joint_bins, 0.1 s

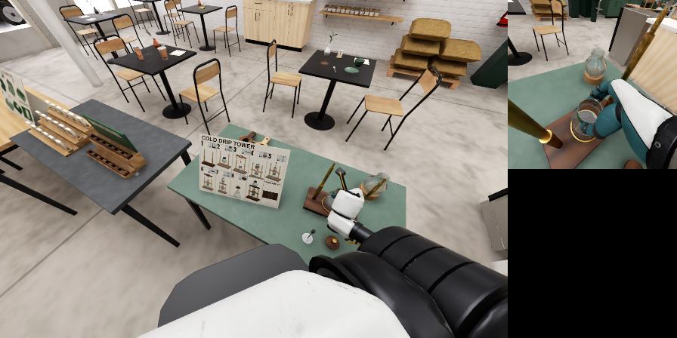R joints -39 46 115 -11 -74 143, 271 -507 131, 46 -8 -89, -17 -99 0, 45, tips 15 15 124, 24 75 125, 6 75 126, -10 43 56, -22 42 50. Torso joints 426. Base. Camera 61 -31 781, 57 -21 -79, -34 -94 0

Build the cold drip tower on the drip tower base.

132 123 126 124 127 122 79 128 128 128 128 128 128 128 128 128 128 128 128 128 128 128 128 128 128 128
